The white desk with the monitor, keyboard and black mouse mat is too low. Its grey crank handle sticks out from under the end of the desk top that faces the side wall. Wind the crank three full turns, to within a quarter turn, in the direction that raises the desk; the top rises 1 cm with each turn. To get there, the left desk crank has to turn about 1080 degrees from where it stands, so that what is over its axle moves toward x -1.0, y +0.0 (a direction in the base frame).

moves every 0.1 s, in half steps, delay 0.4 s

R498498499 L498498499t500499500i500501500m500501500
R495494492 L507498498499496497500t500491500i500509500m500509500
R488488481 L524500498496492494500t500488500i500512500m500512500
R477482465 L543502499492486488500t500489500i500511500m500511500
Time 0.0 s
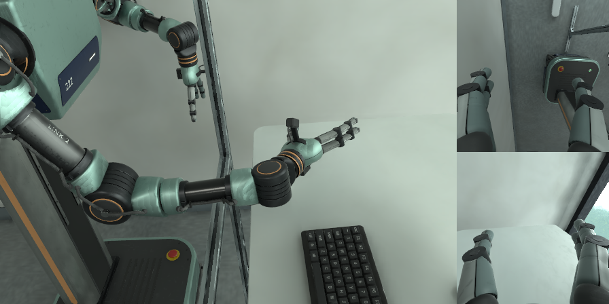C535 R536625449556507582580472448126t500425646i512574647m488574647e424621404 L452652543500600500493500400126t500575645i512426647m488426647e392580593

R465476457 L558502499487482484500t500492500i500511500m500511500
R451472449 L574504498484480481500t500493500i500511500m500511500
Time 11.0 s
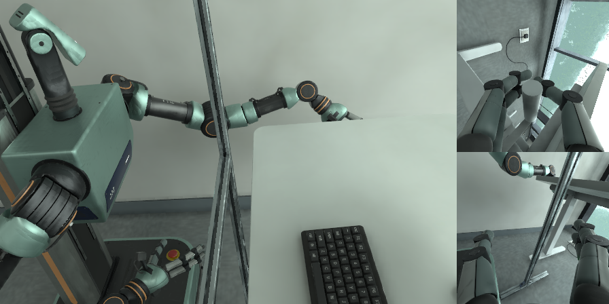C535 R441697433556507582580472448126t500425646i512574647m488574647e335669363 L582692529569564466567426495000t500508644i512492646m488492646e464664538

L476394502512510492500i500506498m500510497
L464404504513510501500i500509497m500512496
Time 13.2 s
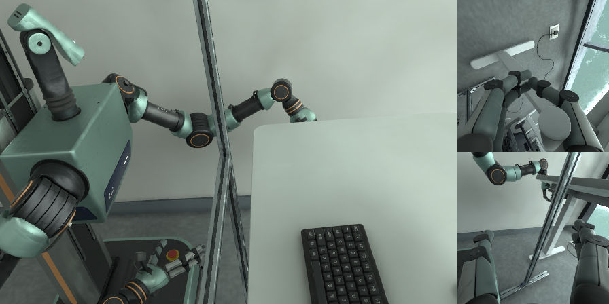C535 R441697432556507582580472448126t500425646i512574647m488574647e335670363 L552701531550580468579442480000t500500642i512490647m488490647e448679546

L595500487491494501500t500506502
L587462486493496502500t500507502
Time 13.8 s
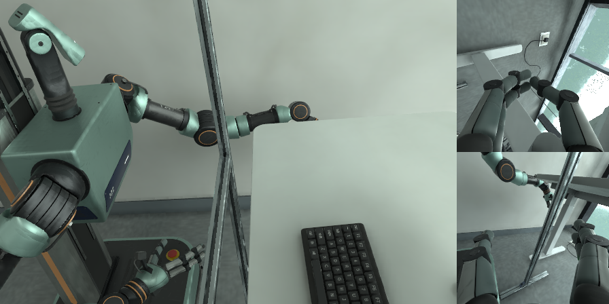C535 R441697433556507582580472448126t500425646i512574647m488574647e335670363 L573714531561572467577436500000t500504644i512490647m488490647e457673539

L520362499508504486500m500503499
L513370499511508483500i500505499m500505499
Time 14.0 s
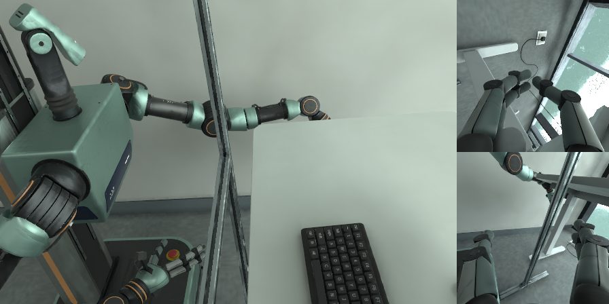C535 R441697433556507582580472447126t500425646i512574647m488574647e335670363 L579711530560573466578437501001t500508645i512490647m488489647e465663536

L503366499513512482500i500506498m500511497
L482368502513514488500i500508498m500514497
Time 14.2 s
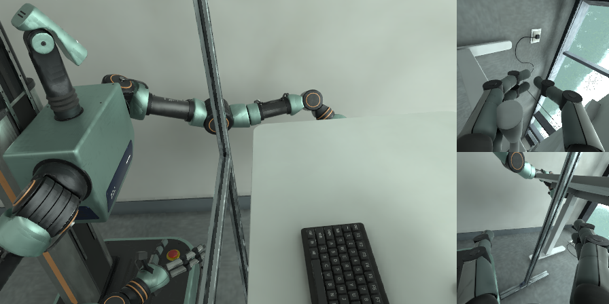C535 R441697433556507582580472448126t500425646i512574647m488574647e335670363 L583701529563569465574433501005t500510645i512488647m488488647e467660536

R497498497 L464382504514514497500i500509498m500515496
R496498499 L465432508513510511500i500511497m500516495
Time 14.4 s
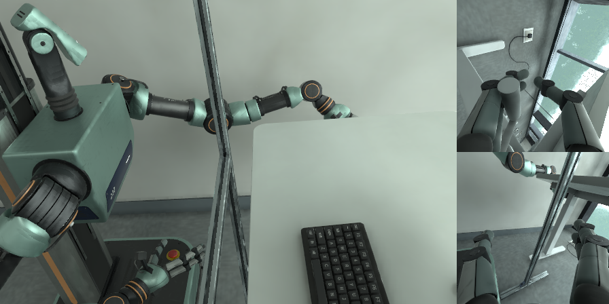C535 R441697433556507582580472448126t500425646i512574647m488574647e335669363 L584691529567566466570429498010t500510645i512486648m488481649e467660537

R497498497 L483486504508504524500i500512497m500516495
L486526503504500536500i500514496m500517495
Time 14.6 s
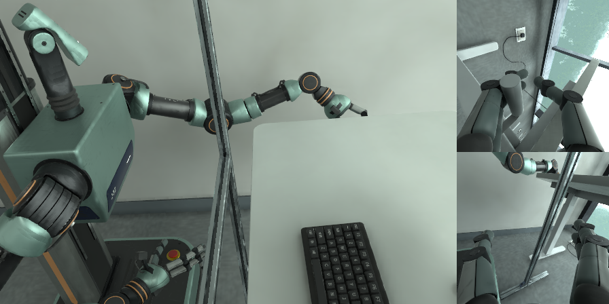C535 R441697433556507582580472448126t500425646i512574647m488574647e335669363 L585681528570563466565424492010t500510645i512485648m488482649e466660537

R499500497 L471552502501498541500i500512496m500515495
L460556504503496544500i500506498
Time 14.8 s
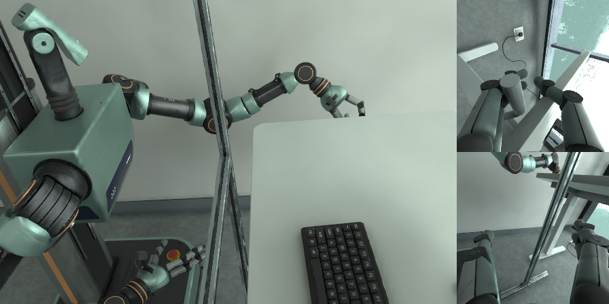C535 R441697433556507582580472448126t500425646i512574647m488574647e335669363 L581674529568565465564425486010t500510645i512484648m488483648e466661539

L458536503503498542500i500497501m500497501
L452496503503504531500i500494502m500492503
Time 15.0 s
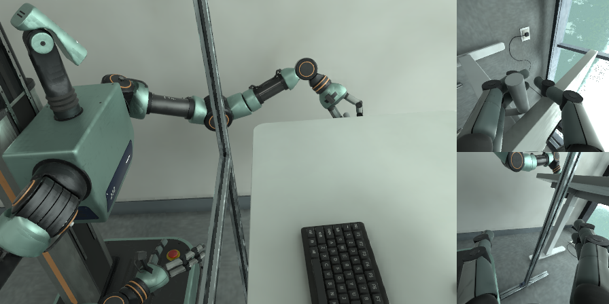C535 R441697433556507582580472448126t500425646i512574647m488574647e335669363 L579675529562571466571431484004t500510645i512489647m488489647e467658539

L441468503506510517500i500494502m500491503
R496498500 L426464504507514503500t500493498i500496501
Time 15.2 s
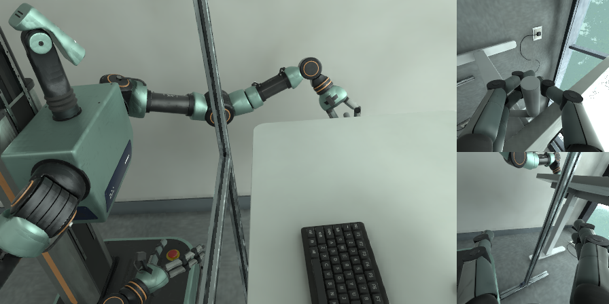C535 R441697433556507582580472448126t500425646i512574647m488574647e335669363 L576681530551579467580442485000t500510645i512497645m488499644e469654538

L418482503506512489500t500486497
L413510503502510484500t500482495
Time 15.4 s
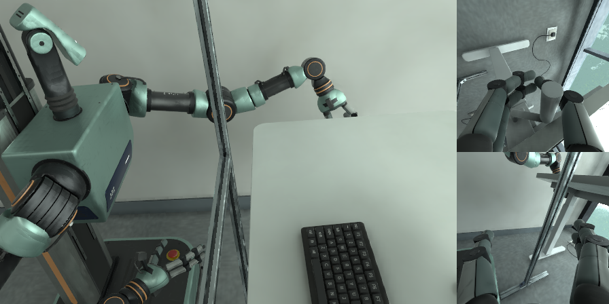C535 R441697433556507582580472448126t500425646i512574647m488574647e335669363 L572684530540586468587454485000t500513646i512496645m488498644e471650536

R498498499 L418548503501508481500t500479494
L430578503500504477500t500478494
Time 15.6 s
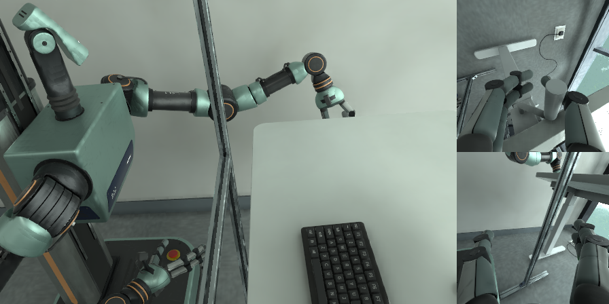C535 R442698433556507582580472448126t500425646i512574647m488574647e336669363 L567681531534589468589459481014t500523648i512492646m488493646e472649537

L452572501498502482500t500481494
L474558501t500484495
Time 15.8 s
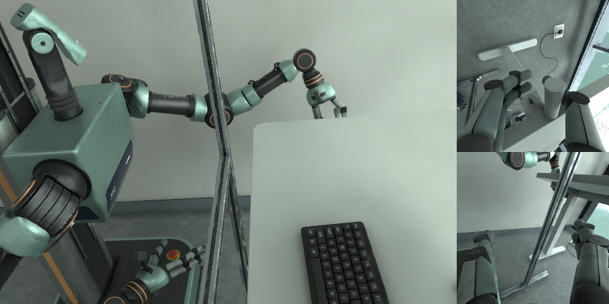C535 R441697433556507582580472448126t500425646i512574647m488574647e335669363 L560678531537588469587456477016t500524648i512491646m488491646e468656539

Lt500488497
L492524499
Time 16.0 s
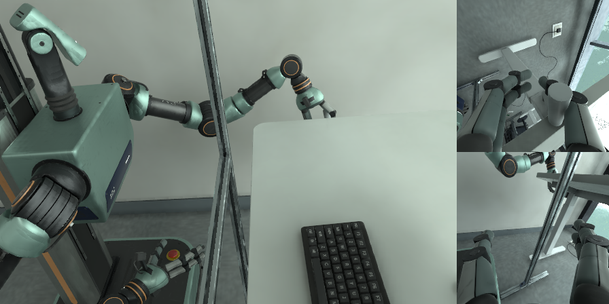C535 R441697432556507582580472448126t500425646i512574647m488574647e335669363 L553682531542585468583450475009t500516646i512491646m488491646e460666544

R499498502 L491524501t500494499
L493538502498498499500t500496499
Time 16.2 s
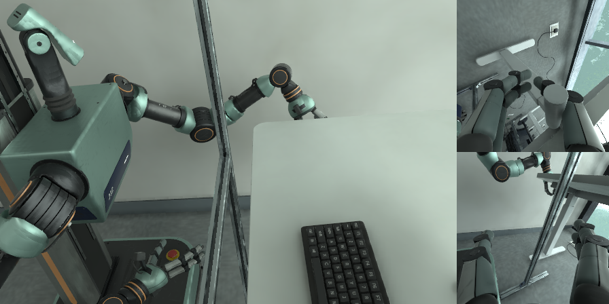C535 R441697432556507582580472448126t500425646i512574647m488574647e335669363 L550687531547582468580445475000t500508644i512491647m488491647e453674547

L500576500495494496500t500497500
L511610500492490493500t500498500
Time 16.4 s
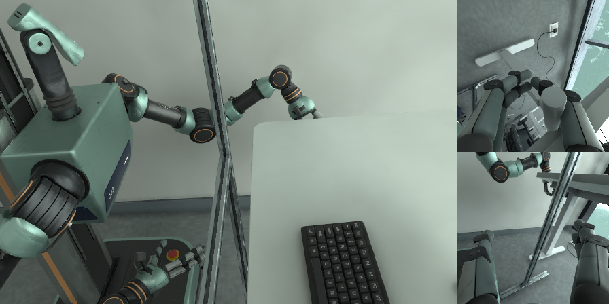C535 R441697432556507582580472448126t500425646i512574647m488574647e335670363 L550687531547582468580445475000t500504643i512491646m488491647e452675547

L526620499489486494500t500499500
L541604499487482495500t500501500
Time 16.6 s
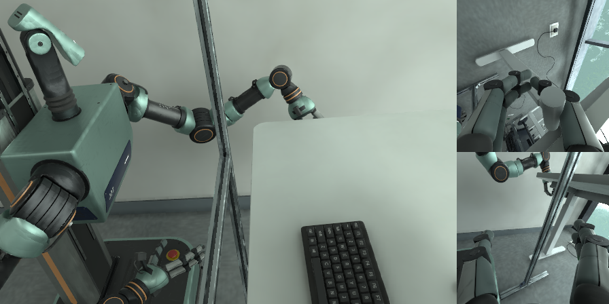C535 R441697433556507582580472448126t500425646i512574647m488574647e335670363 L550687531547582468580445475000t500504643i512491646m488491647e452675547

L563586496486482492500t500502501
R504500501 L588562495485484494500t500503501
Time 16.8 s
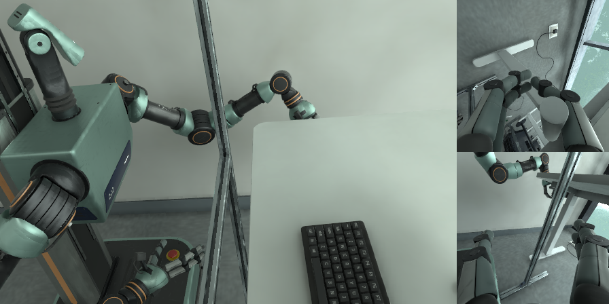C535 R441697432556507582580472448126t500425646i512574647m488574647e335670363 L551694531549581468579443478000t500505644i512491646m488491647e450676547

R506500500 L599524488488490498500t500503501
L597492486491494501500t500503501
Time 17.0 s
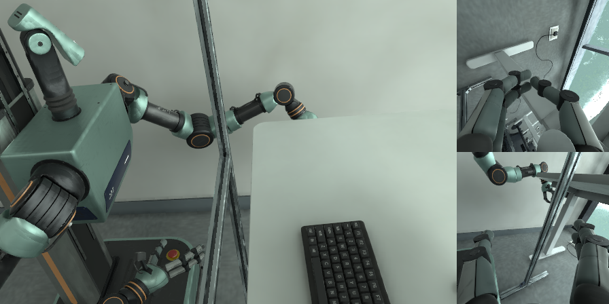C535 R441697433556507582580472448126t500425646i512574647m488574647e335670363 L554703531551579468580442484000t500504644i512491647m488491647e449679545

L589452485495498502500t500503501
L573432487498500506500
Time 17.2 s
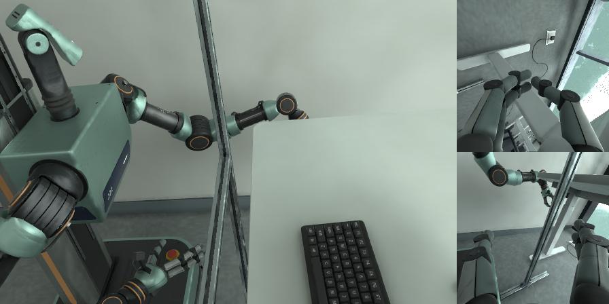C535 R440697433556507582580472448126t500425646i512574647m488574647e335670363 L560711531557576468578438493000t500506645i512490647m488491647e449680543

L548420491501502503500
L536380495503500493500t500501500
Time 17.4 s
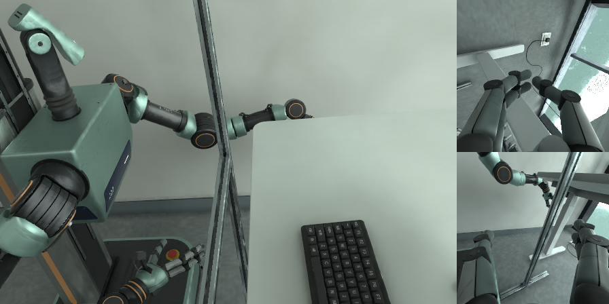C535 R441697433556507582580472448126t500425646i512574647m488574647e335670363 L570713531560573467577436499000t500508645i512490647m488491647e454676540

L522362498505502487500
L517364500508506484500
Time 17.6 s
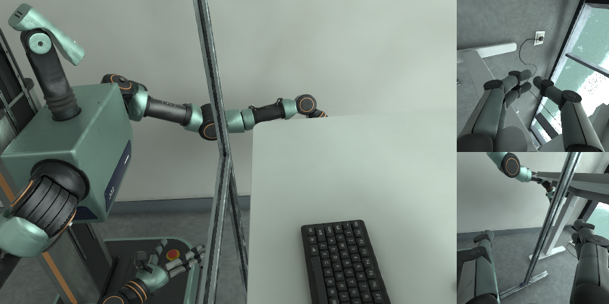C535 R441697433556507582580472447126t500425646i512574647m488574647e335670363 L579708530560573466578437501003t500510646i512490647m488490647e466661536

L509374499511510483500i500505499m500506499
L496364499513512483500i500506499m500512497
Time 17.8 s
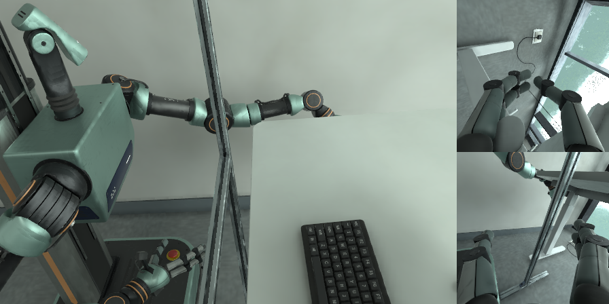C535 R442697433556507582580472448126t500425646i512574647m488574647e335670363 L582703529562571465576435501004t500510646i512489647m488489647e467659536

R497498497 L476370502514514490500i500508499m500514497
L462390505515512499500i500510498m500515496
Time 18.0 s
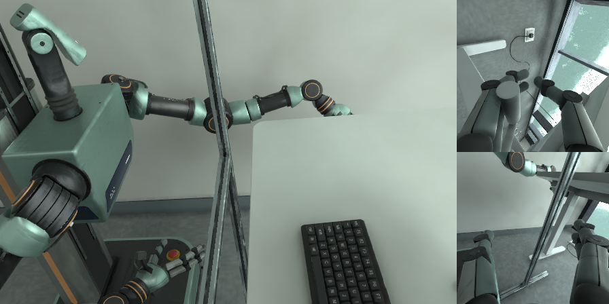C535 R441697433556507582580472448126t500425646i512574647m488574647e335669363 L584692529566567466572430499008t500510646i512486647m488483648e467659537

R496500499 L469450508511508515500i500512497m500516495
R496498499 L485502505506502530500i500513496m500517495
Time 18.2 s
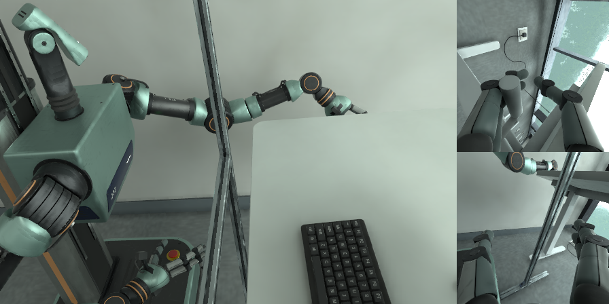C535 R441697433556507582580472448126t500425646i512574647m488574647e335669363 L585682529569564466567426494010t500510646i512485648m488481649e467659537

L482536502503500537500i500514495m500517494
L467558502501498541500i500511496
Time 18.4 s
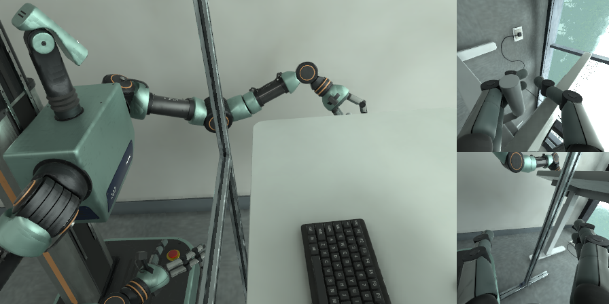C535 R441697433556507582580472448126t500425646i512574647m488574647e335669363 L582673528569564465564424488010t500511646i512484649m488483649e467659538

L460554504501498541500i500502499m500504498
L458524503502498539500i500496502m500494503
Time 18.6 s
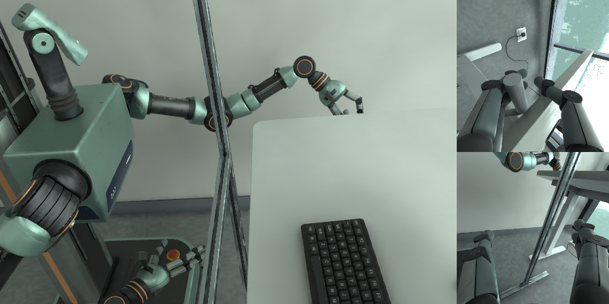C535 R441697433556507582580472448126t500425646i512574647m488574647e335670363 L579672529564569466568428484008t500511646i512485649m488486648e467659539

L450486502506504528500i500494502m500492503
R497498501 L439466503508512514500m500492502
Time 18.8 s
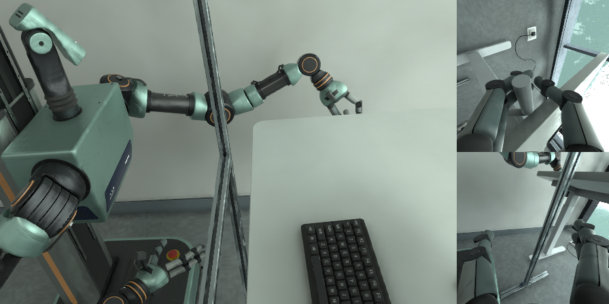C535 R441697433556507582580472448126t500425646i512574647m488574647e335669363 L576678530552578467579441485000t500511646i512496645m488499644e470653537

L426466502505514498500t500491497i500497501m500496501
L416486502505512487500t500485496m500498501
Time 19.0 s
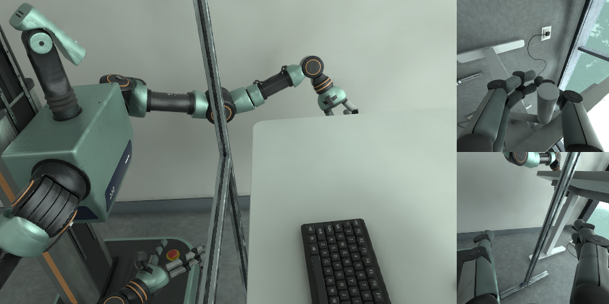C535 R441697433556507582580472448126t500425646i512574647m488574647e335669363 L573681530544584467585450485000t500511646i512497644m488499643e470651537

L414516501504510484500t500482495
L421556500501508481500t500479494
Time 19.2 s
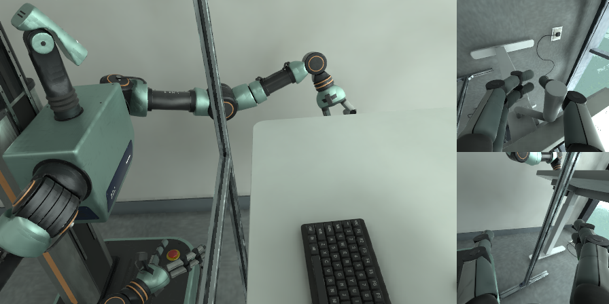C535 R442698433556507582580472448126t500425646i512574647m488574647e335670363 L569680530535588469589458483011t500521648i512493646m488494646e472648536

L439580503498502476500t500480494
L463604503496498481500t500482495
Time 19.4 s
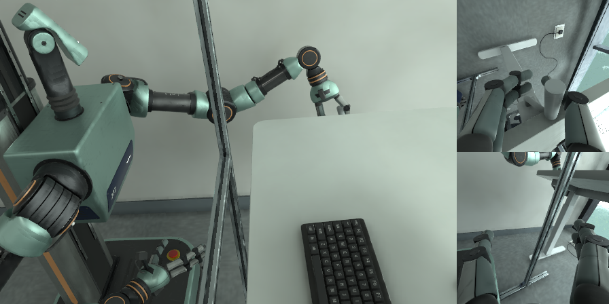C535 R441697433556507582580472448126t500425646i512574647m488574647e335669363 L563676531536588468588457479015t500524648i512491646m488491646e470652538

L491624501493494489500t500485496
L516624497490490492500
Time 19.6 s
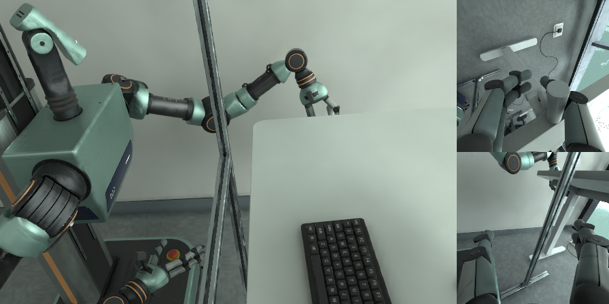C535 R441697433556507582580472448126t500425646i512574647m488574647e335669363 L555678531539587468585453476011t500519647i512491647m488491647e464661542

L531614497489484496500t500494498
R500498500 L550596498487482495500t500498500
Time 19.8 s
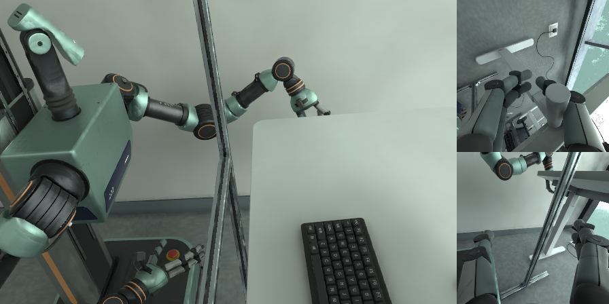C535 R441697433556507582580472448126t500425646i512574647m488574647e335669363 L551683531547582468580445476003t500511645i512491647m488491647e456671546

L570576497486482492500t500501501
L590548494485486494500t500503501
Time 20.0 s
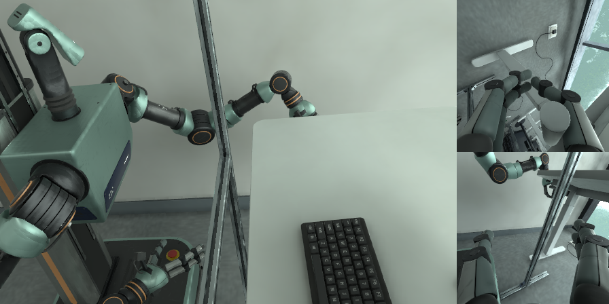C535 R441697433556507582580472448126t500425646i512574647m488574647e335670364 L552694531550580468579443479000t500504643i512491647m488491647e450676547

L602512490488492498500t500505502
L595482487492496503500t500506502
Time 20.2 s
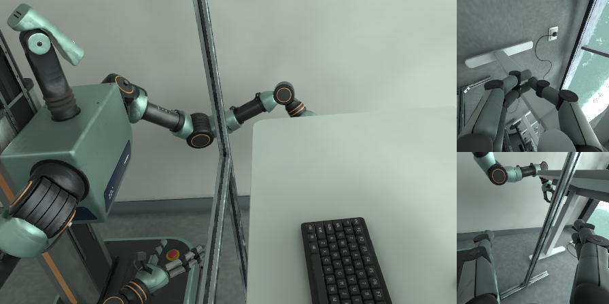C535 R441697433556507582580472448126t500425646i512574647m488574647e335670364 L555702531552579468580441486000t500501642i512491647m488491647e449678545

L582460486496498505500t500506502
L563450487t500505501
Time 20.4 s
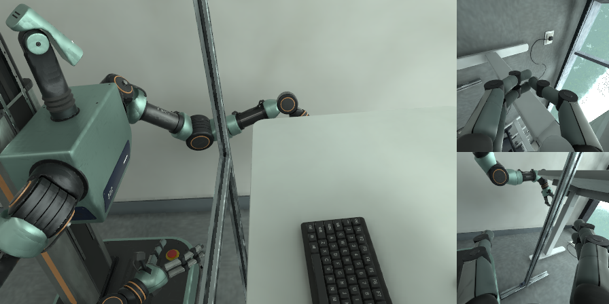C535 R440697433556507582580471448126t500425646i512574647m488574647e335670363 L562709531558575469578438495000t500502643i512491647m488491647e450679543

R499500502 L543422493500500500500
R497498501 L533386493502502494500
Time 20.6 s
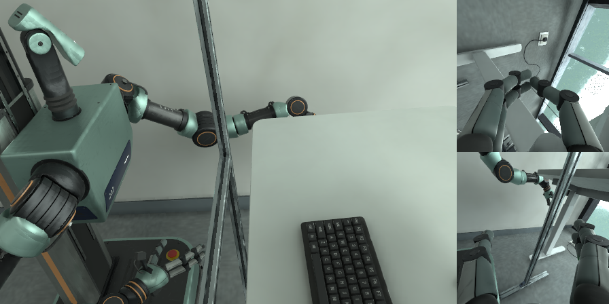C535 R441697433556507582580472448126t500425646i512574647m488574647e335670363 L572709531561572467576436500000t500505644i512491647m488491647e456674540

L521368495504502489500m500502499
L516372497506504485500
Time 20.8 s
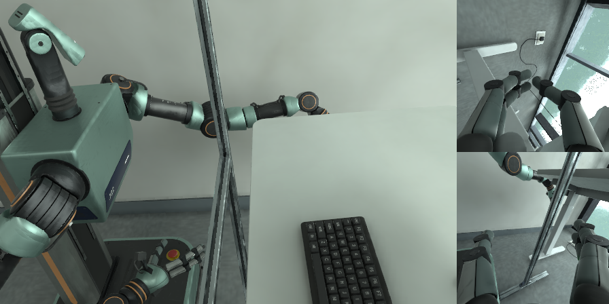C535 R441697433556507582580472447126t500425646i512574647m488574647e336670363 L579707530560573467577437501001t500508645i512491647m488490647e464664537

L511388498508506484500
L509398499508506486500i500506498m500508498
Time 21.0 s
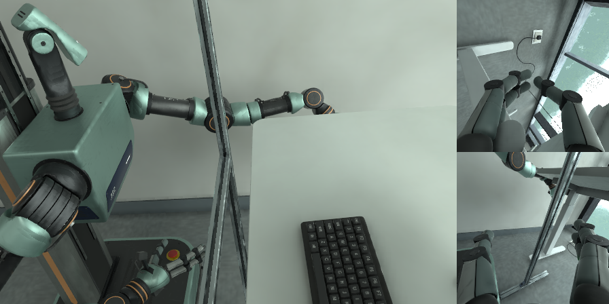C535 R442697433556507582580472448126t500425646i512574647m488574647e335670363 L583701529561571466576435501004t500510645i512490647m488489647e468658536

L503428499m500512497
Li500508497m500514496
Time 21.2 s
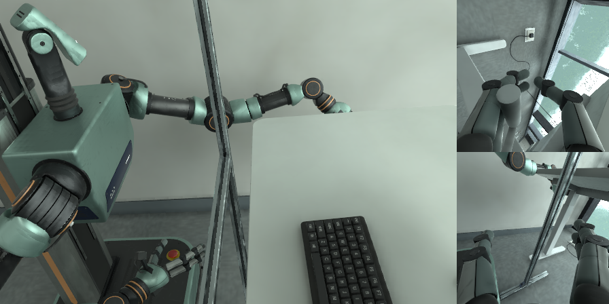C535 R441697433556507582580472448126t500425646i512574647m488574647e335670363 L584690529565568466572431500007t500510645i512486648m488486648e468658537

Li500508498m500515496
L496470500i500508498m500516495
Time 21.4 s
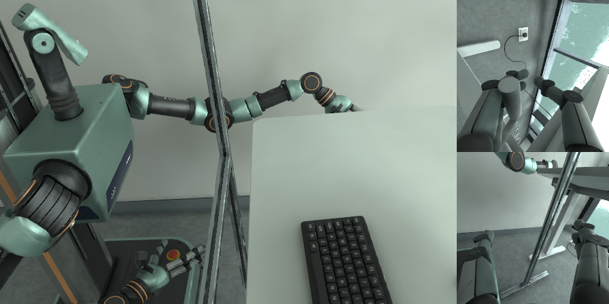C535 R441697433556507582580472448126t500425646i512574647m488574647e335670363 L585683529568564466568426497009t500510645i512486648m488482648e467659537

Lm500517495
L497472501i500507498m500517495
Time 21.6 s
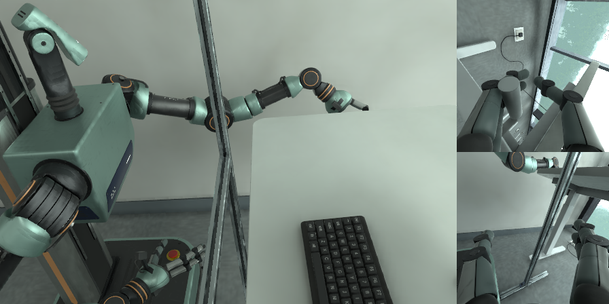C535 R441697433556507582580472448126t500425646i512574647m488574647e335670363 L586680529570563466566425496009t500510645i512487647m488482648e467658537

L496478500t500506500i500500498m500510495
L490490503t500515500i500489499m500500496
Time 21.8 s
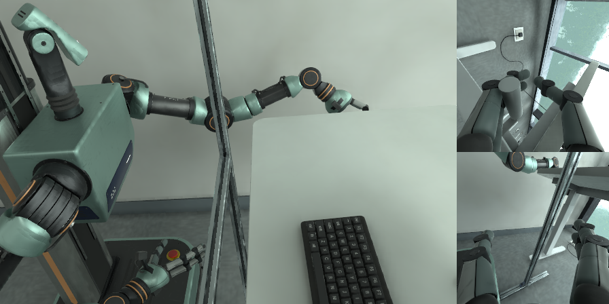C535 R441697433556507582580472448126t500425646i512574647m488574647e335670363 L586679529570563466566425496007t500510645i512488647m488484648e467658537

L486502503t500522500i500479499m500488497
L480516503t500526500i500469500m500482499
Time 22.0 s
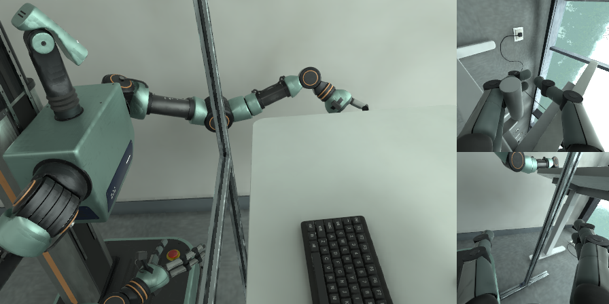C535 R441697433556507582580472448126t500425646i512574647m488574647e335670363 L586679529570563466566425496005t500510645i512490646m488486647e467658537

L482532502t500527500i500467501m500470501
L487532501t500527500i500470501m500464501
